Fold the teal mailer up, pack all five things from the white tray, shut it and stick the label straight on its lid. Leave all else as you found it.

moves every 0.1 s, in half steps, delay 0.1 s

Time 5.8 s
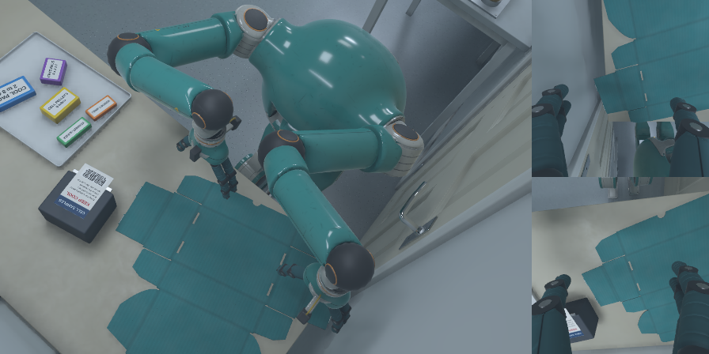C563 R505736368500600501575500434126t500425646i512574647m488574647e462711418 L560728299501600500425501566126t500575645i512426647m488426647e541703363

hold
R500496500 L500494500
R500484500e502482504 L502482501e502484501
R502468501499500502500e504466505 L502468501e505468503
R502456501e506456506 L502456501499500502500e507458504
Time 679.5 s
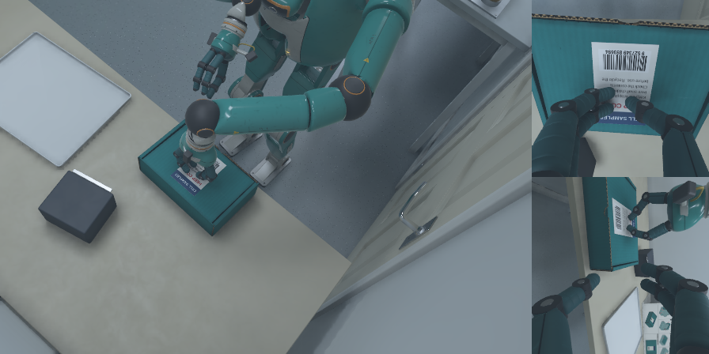C563 R504744425466551421465415460053t500465645i512534647m488534646e457703504 L501757376497600500576502435013t500515643i512485645m488484645e576695393

L522518521
L522520521
L522520521
L522520521
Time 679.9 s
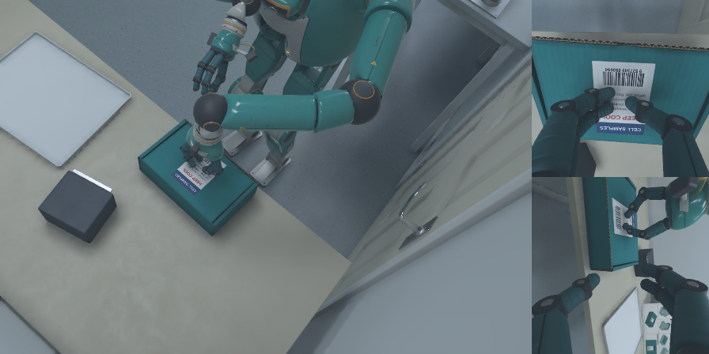C563 R504744425466551421465415460053t500465645i512534647m488534646e457703504 L505757380497600499576502434013t500515643i512485645m488484645e580695391

L522520521
L522520521
L521520522
L521520520
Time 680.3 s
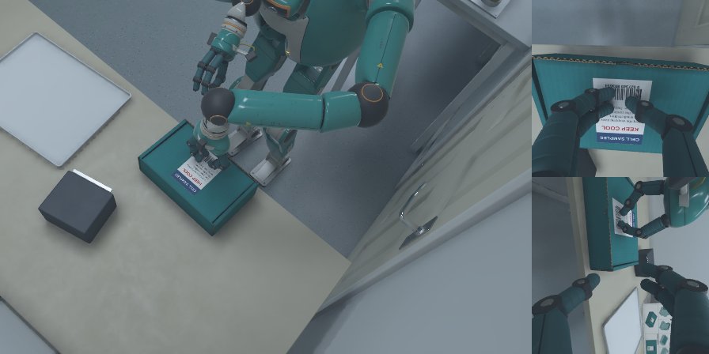C563 R504744425466551421465415460053t500465645i512534647m488534646e457703504 L508757384497600499576502435013t500515643i512485645m488484645e584695390

L515520514
hold
L507520504
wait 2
L505506503t500505502i500496501m500497501
L504490500t500516503i500486502m500487502
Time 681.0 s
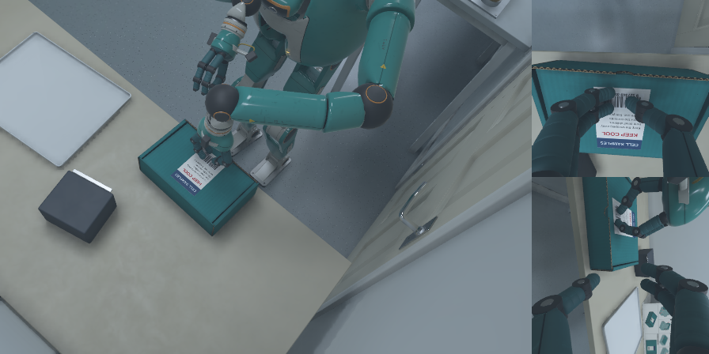C563 R504744425466551421465415460053t500465645i512534647m488534646e457703504 L509757386497600500576502435013t500515643i512485645m488484645e585695389

L501470498t500524503i500481502m500476502
L500450496t500526501i500475501m500474501e499470502
L506434494i500480500e504460500
L516424489i500487499m500490499
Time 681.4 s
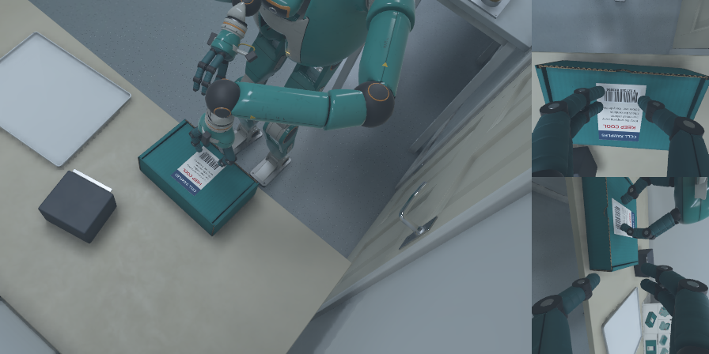C563 R504744425466551421465415460053t500465645i512534647m488534646e457703504 L510749385498600500576502435059t500539646i512465648m488462648e586689389

L542436474
L564454457
L575466450t500501500
L579468447
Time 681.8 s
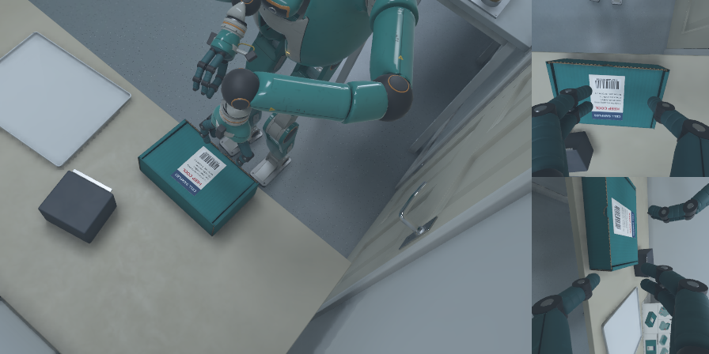C563 R504744425466551421465415460053t500465645i512534647m488534646e457703504 L520736378498600500576502435072t500545646i512456647m488456647e597684388

L578466449
L573468453e557480502
L544482470e531484503
L513496489
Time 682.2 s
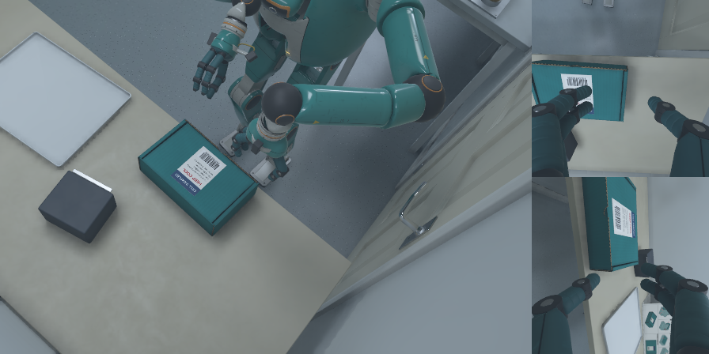C563 R504744425466551421466415460053t500465645i512534647m488534646e457703504 L536728368498600501576502435073t500545646i512456647m488456647e609680388

hold
hold
L500500500
hold
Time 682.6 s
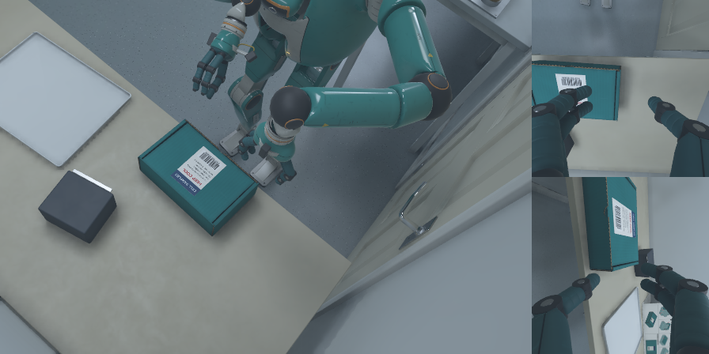C563 R503744425466551421465415460053t500465645i512534647m488534646e457703504 L537728368498600501576502435073t500545646i512456647m488456647e609680388

hold
hold
hold
hold
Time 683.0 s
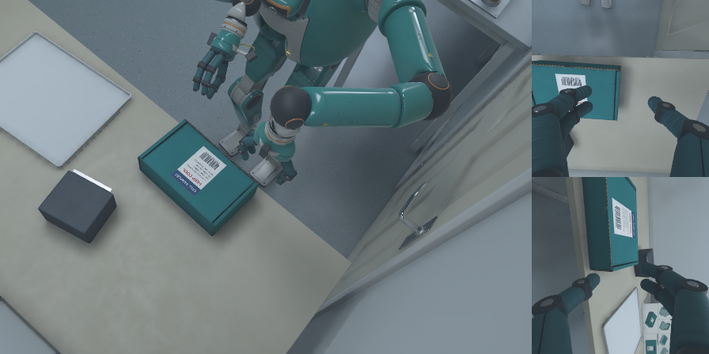C563 R504744425466551421465415460053t500465645i512534647m488534646e457703504 L537728368498600501576502435073t500545646i512456647m488456647e609680388

hold
hold
hold
hold
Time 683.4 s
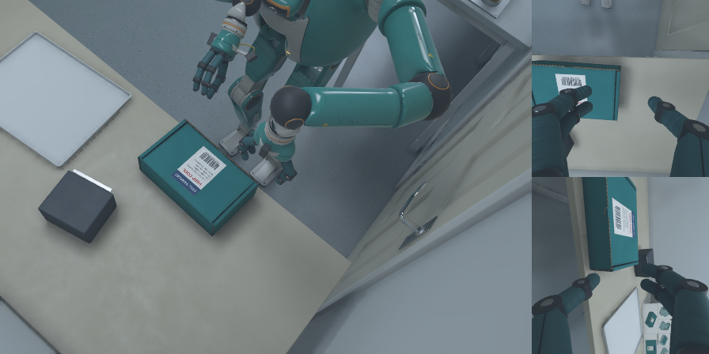C563 R504744425466551421465415460053t500465645i512534647m488534646e457703504 L537729368498600501576502435073t500545646i512456647m488456647e609680388

done
